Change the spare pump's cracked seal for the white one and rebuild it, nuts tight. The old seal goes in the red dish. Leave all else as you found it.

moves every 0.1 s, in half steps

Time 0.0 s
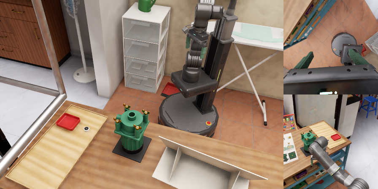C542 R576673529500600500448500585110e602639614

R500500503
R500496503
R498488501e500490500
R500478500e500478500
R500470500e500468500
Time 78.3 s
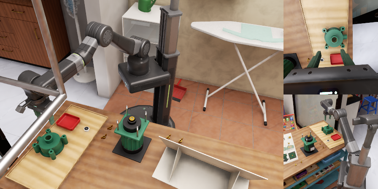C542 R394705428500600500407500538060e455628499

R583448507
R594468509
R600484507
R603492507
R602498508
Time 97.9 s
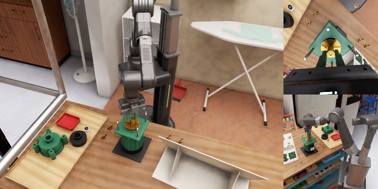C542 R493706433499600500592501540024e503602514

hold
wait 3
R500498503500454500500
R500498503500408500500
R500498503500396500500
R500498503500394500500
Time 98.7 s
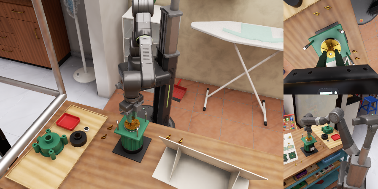C542 R493706433500600500558500582024e503602514

R500498503500394500500
R500498503500394500500
R500498503500394500500
R500498503500394500500
R500498503500394500500
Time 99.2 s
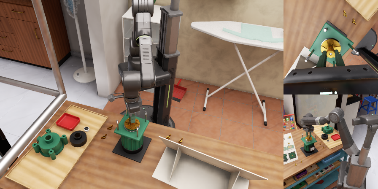C542 R493706433500600500460500592024e503602514

R500498503500394500500
R500498503500394500500
R500498503500394500500
R500498503500394500500
R500498503500394500500
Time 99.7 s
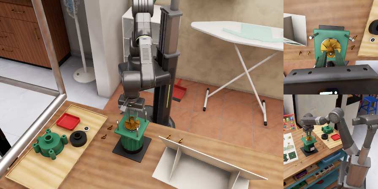C542 R493705433500600500401500514024e503602514

R500498503500394500500
R500498503500394500500
R500498503499394498500
R500498503499394498500
R500498503500394500500
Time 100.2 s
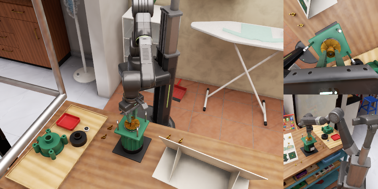C542 R493705433500600500437500423024e503602514

R500498503500394500500
R500498503500392500500
R500498503500392500500
R500498503500394500500
R500498503500394500500
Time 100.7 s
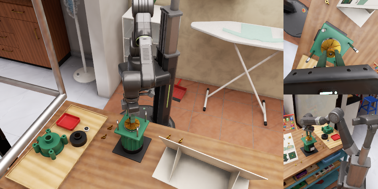C542 R493705433500600501534501406024e503603514

R500498503500394500500
R500498503499394498500
R500498503499394498500
R500498503500402500510
R500498503500440500508
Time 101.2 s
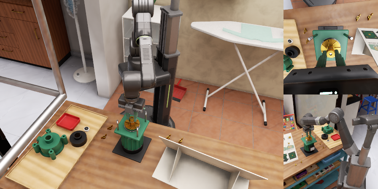C542 R493705433500600501597501477024e503602514

R500498503499480498500
hold
R498500501500508500500
R498500501500546500500
R501498502500586500500
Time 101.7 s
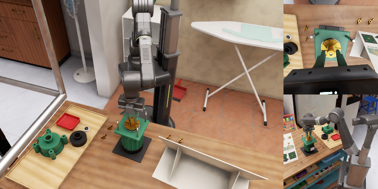C542 R493705433500600500596500471032e503602514

R500498503500602500500
R500498503500606500500
R498498501500606500500
R501498502500606500500
R500500503500606500500
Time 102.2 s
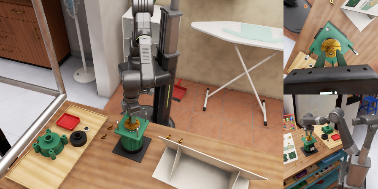C542 R493705433500600500527500404032e503602514

R500500503500606500500
R498498501500606500500
R501498502502606499500
R500500503502606499500
R498500501500606500500
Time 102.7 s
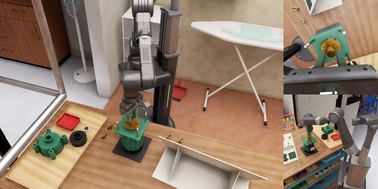C542 R493705433501600500432501427032e503602514

R498498501500606500500
R500498503500606500500
R500498503500606500500
R501498502500606500500
R501498502500606500500
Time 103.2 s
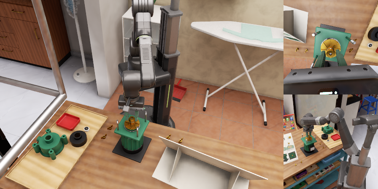C542 R493705433500600500402500521032e503602514

R500500503500606500500
R500500503500606500500
R500498503499606498500
R498498501499606498500
R498498501502606499500
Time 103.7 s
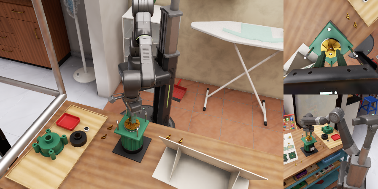C542 R493705433500600499467501594032e503602514

R500500503502606499500
R501500502500606500500
R500498503498606501500
R500498503500606500500
R500498503500606500500
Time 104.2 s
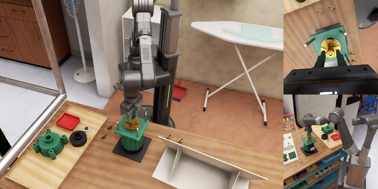C542 R493705433500600500563500577032e503602514

R498498501500598500500
R500498500500560500500
R501500502500520500500
R500500503
R500498503500500500468
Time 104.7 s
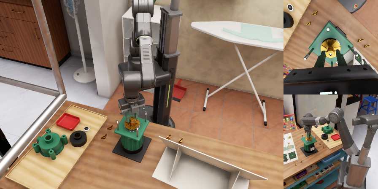C542 R493705433500600500592500540032e503602514

hold
hold
hold
hold
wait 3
R500498503500454500500
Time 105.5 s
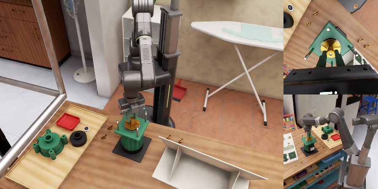C542 R493705433500600500592500540024e503602514

R500498503497408500500
R500498503499396498500
R500498503500396500500
R500498503500394500500
R500498503500392500500
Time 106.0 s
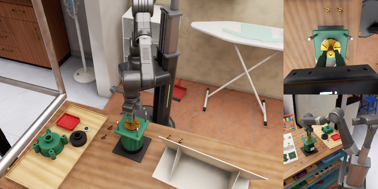C542 R493705433500600500521500598024e503602514

R500498503498394501500
R500498503498394501500
R500498503500394500500
R500498503500394500500
R500498503500394500500
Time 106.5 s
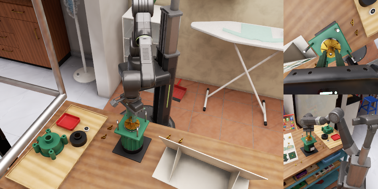C542 R493705433500600500427500568024e503602514

R500498503500394500500
R500498503500394500500
R500498503500394500500
R500498503500394500500
R500498503500394500500
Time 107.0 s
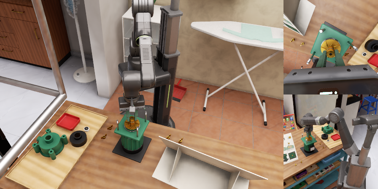C542 R493705433500600500404500473024e503602514

R500498503500394500500
R500498503500394500500
R500498503500394500500
R500498503500394500500
R500498503500392500500
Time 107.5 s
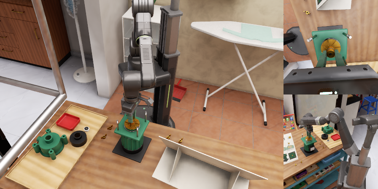C542 R493705433500600500473500404024e503602514

R500498503500392500500
R500498503500394500500
R500498503500394500500
R500498503500394500500
R498498501500394500500
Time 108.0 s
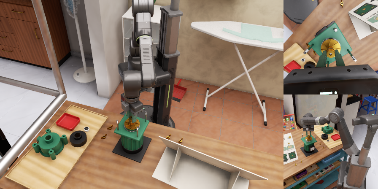C542 R493705433500600500568501427024e503602514

R498498501500394500500
R498498501500402500510
R498498501500440500508
R500498503500480500500
hold
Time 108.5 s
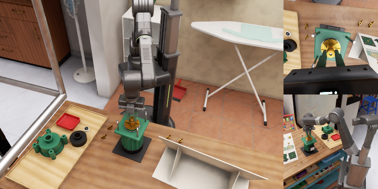C542 R493705433500600500599501486028e503602514

hold
hold
R498500501500508500500
R498500501500544500500
R500498503500586500500
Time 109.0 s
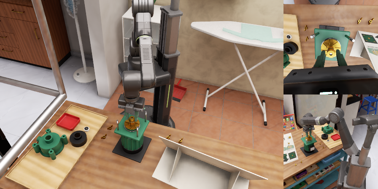C542 R493705433499600500596501472032e503602514

R501498502500604500500
R501498502500606500500
R500500503500606500500
R500498503500606500500
R500498503500606500500
